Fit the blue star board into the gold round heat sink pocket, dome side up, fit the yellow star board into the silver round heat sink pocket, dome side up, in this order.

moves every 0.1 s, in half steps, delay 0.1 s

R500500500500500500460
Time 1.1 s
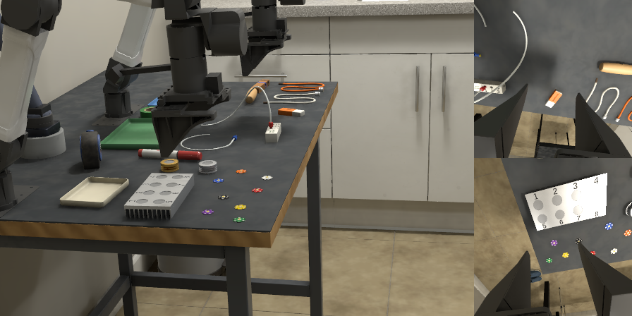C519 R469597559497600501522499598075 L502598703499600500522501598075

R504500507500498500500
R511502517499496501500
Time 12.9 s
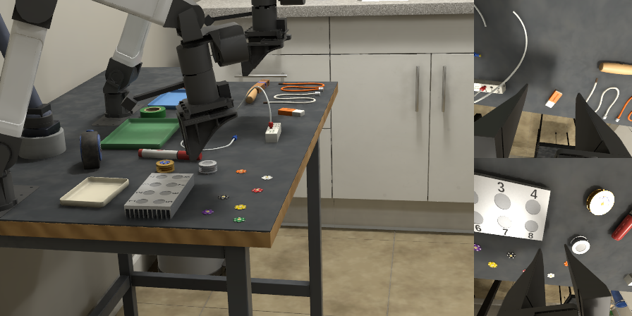C519 R477613589507600500485501599035 L502598703499600500522501598075

R568510400498532510500
R563514404500530508500
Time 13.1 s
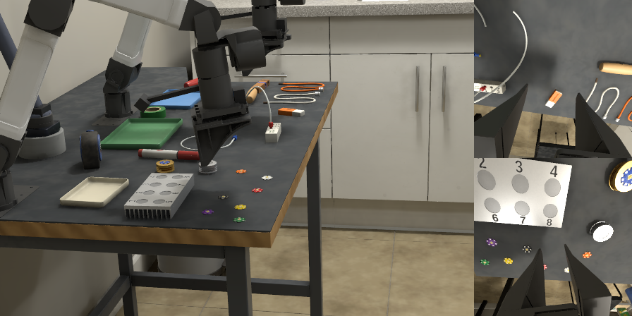C519 R483613581505600499494501600035 L502598703499600500522501598075

R558518410500528508500
R549520421500524508500
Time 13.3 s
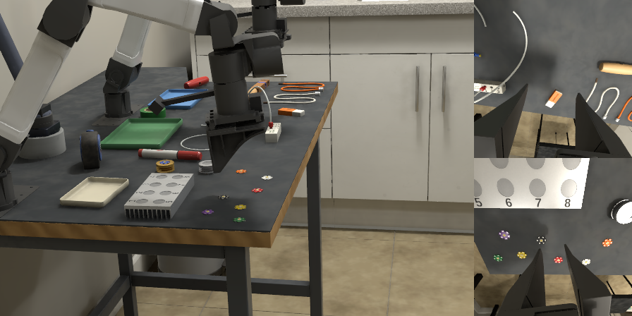C519 R489614573502600499502501600035 L502598703499600500522501598075

R540522432500522508500
R530526444500518506500
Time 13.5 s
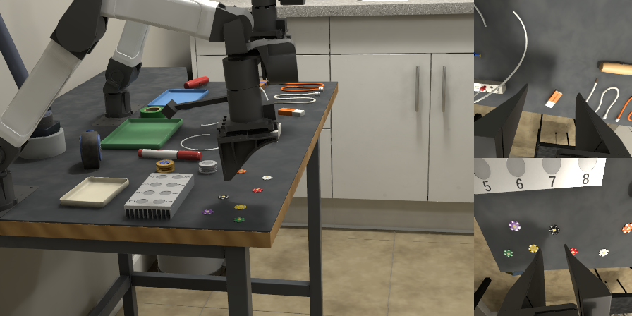C519 R493615567500600499509501600035 L502598703499600500522501598075

R521530455498516504500
R511536468
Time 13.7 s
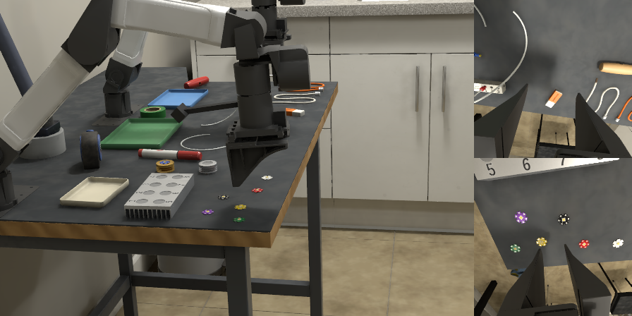C519 R495617562498600499514501599035 L502598703499600500522501598075

R503540477498506504500
R496540484
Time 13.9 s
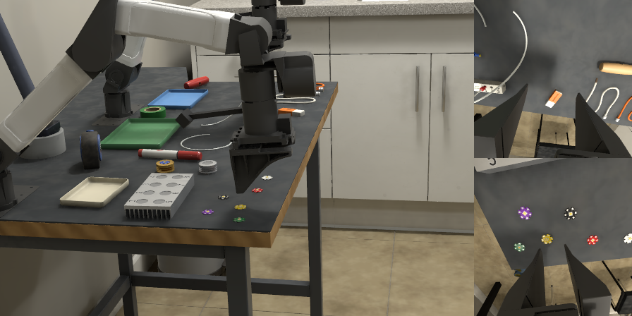C519 R497618560499600498516502599035 L503598703499600500522501598075

R493538490
hold
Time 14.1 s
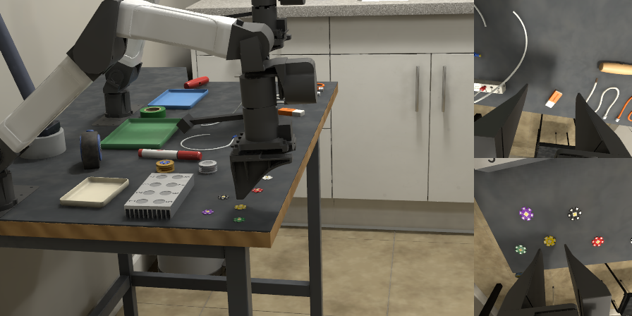C519 R497620559498600498517502599035 L503598703499600500522501598075

hold
hold
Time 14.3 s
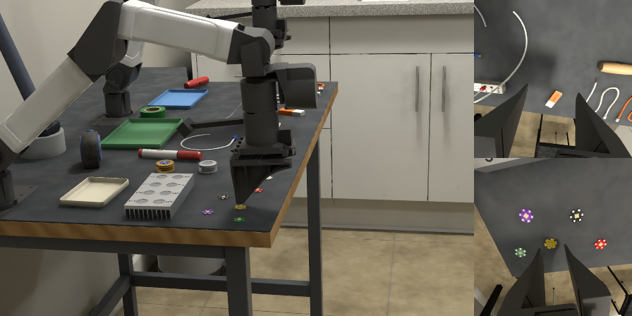C519 R497621559498600498517502599035 L503598703499600500522501598075

R495520491
R495526489
